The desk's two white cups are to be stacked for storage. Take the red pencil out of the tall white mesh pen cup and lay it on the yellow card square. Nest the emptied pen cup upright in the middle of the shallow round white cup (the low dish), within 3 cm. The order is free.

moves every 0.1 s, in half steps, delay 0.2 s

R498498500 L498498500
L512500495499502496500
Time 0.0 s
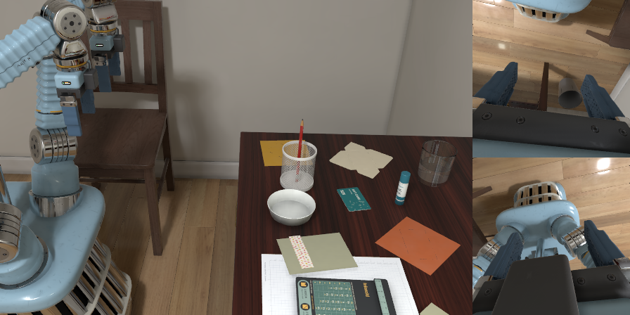C533 R418637492500600500497500400094e364619450 L423637546500600500503500600094e373618595

L532502487498504491500
L561504476496506483500
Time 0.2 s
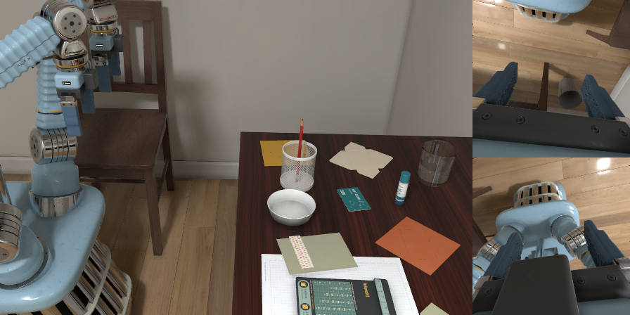C533 R418637492500600500497500400094e364619450 L423637546501600500504500600094e373618595

L591508465494508474500
L609510459494510468500
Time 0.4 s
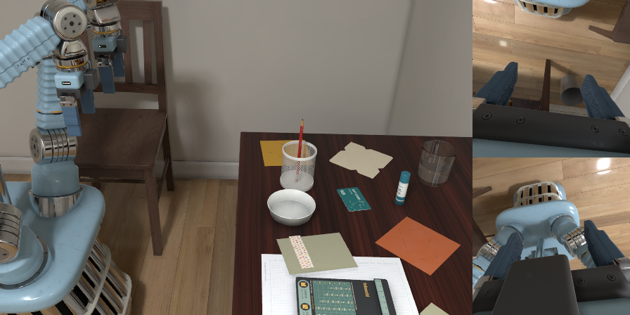C533 R418637492500600500497500400094e364619450 L429638544506600499506501600094e375618593

L618510455492510465460
L619510453492512465460
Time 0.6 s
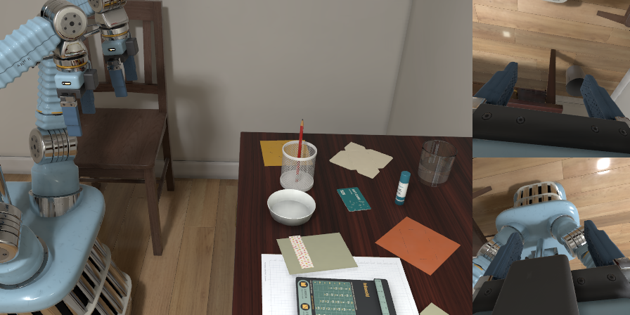C533 R418637492500600500497500400094e364619450 L440639540516599496509502600094e378618590

L619508453490512465460
L619508453491512463468
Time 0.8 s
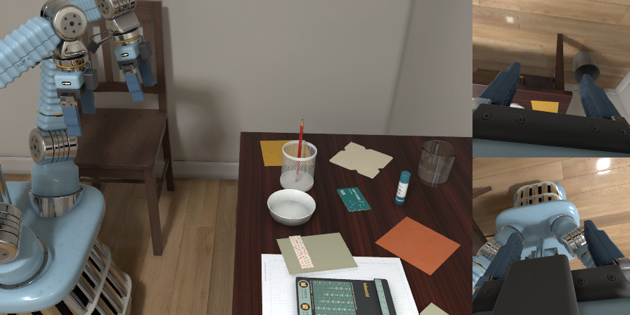C533 R418637492500600500497500400094e364619450 L452641535526596493513504599072e382618587

L619506453491510463500
L619506453493510463500
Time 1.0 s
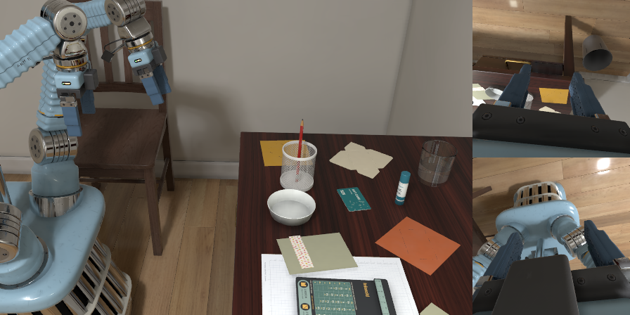C533 R418637492500600500497500400094e364619450 L464642531537592489517505598044e385618584

L618506455493512463500
L618506455491512463500
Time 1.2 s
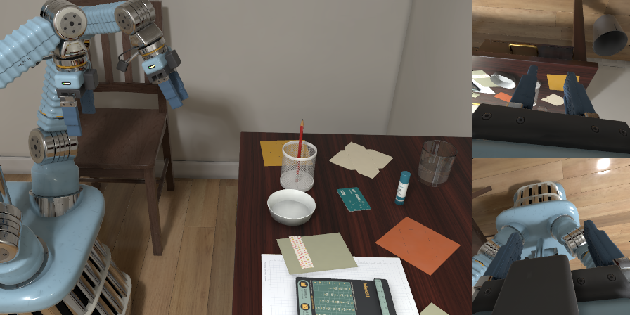C533 R418637492500600500497500400094e364619450 L475643526547587486521505598040e389619581

L619504453491512463500
L617504450490512465500
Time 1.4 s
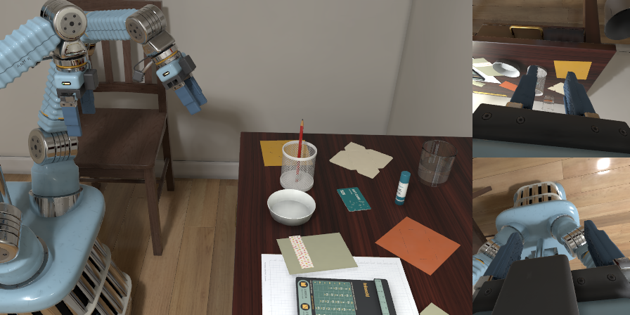C533 R418637492500600500497500400094e364619450 L487644522556581481526504596040e393621578

L615504450492512465500
L613502451493512463500
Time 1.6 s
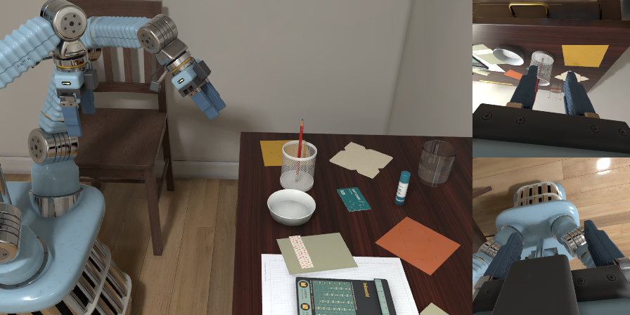C533 R418637492500600500497500400094e364619450 L499645517564573477530504595040e399623575

L613502451491510463500
L599500458492510467500
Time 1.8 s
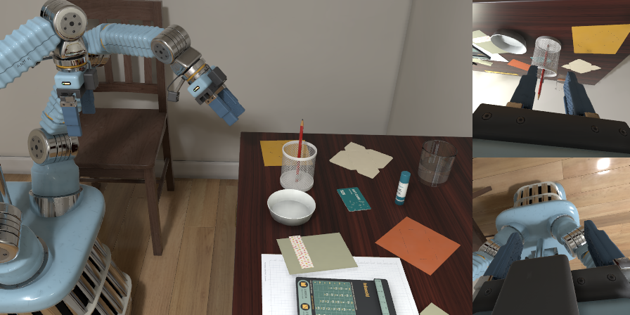C533 R418637492500600500497500400094e364619450 L511645512571565473534502594040e404625572

L574498469494508476500
L542494481496504484500
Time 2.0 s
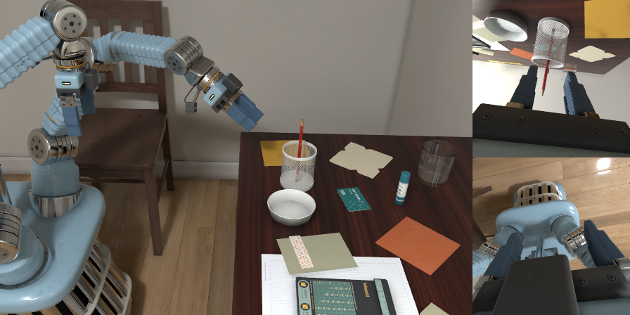C533 R418637492500600500497500400094e364619450 L521646508577556469538500593040e410629568

hold
L502494499
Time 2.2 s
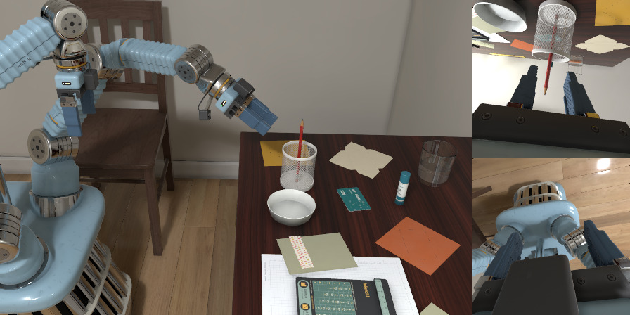C533 R418637492500600500497500400094e364619450 L526646505579552467539499592040e413631566

hold
hold
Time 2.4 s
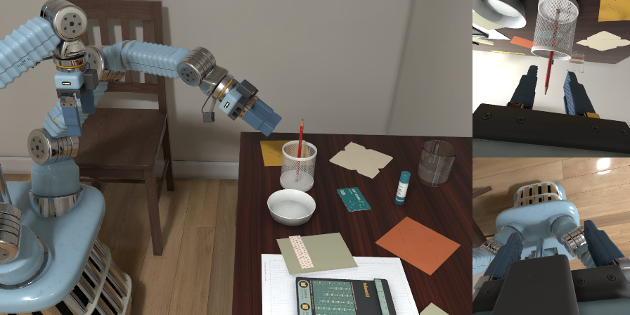C533 R418637492500600500497500400094e364619450 L527646505579551467539499592040e413631566

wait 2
L498494501
hold
L498494501
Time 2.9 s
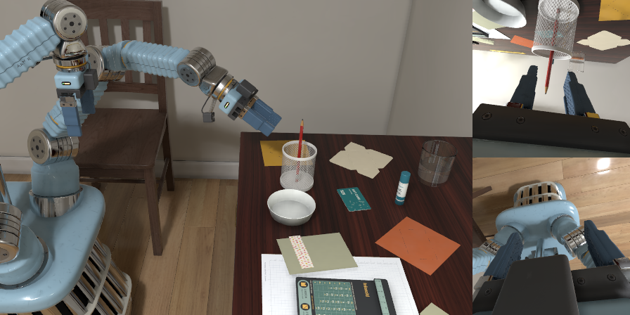C533 R418637492500600500497500400094e364619450 L527646505580550466539499592040e413631566

hold
L498496501
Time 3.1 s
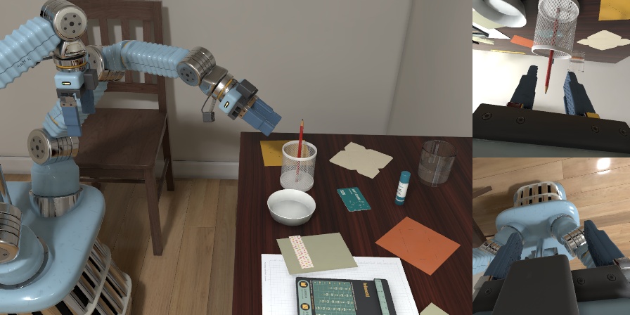C533 R418637492500600500497500400094e364619450 L527646505580550466539499592040e413631566

hold
L500498500
L516502494
L535508484500502500500
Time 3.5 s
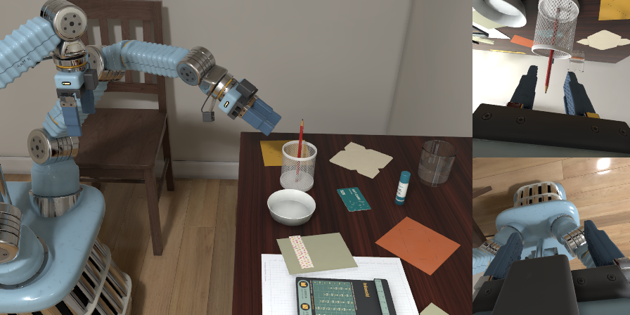C533 R418637492500600500497500400094e364619450 L527646505580550466539499592040e413631566

L556514475
L562514472
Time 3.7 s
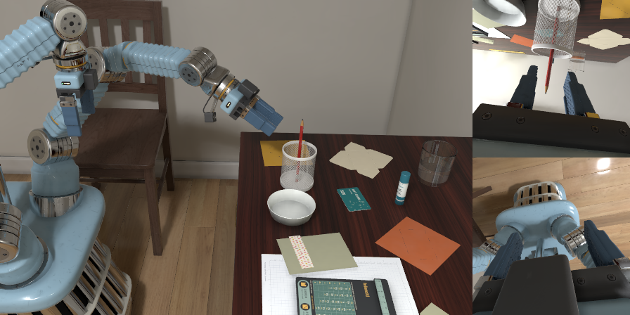C533 R418637492500600500497500400094e364619450 L529646504580550466539499592040e414632565

L553510476498500500500
L535502484498500500460
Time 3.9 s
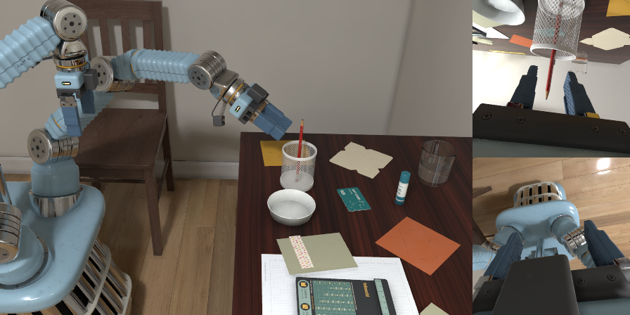C533 R418637492500600500497500400094e364619450 L537648501579551466540499592040e423641558

L518498494
hold
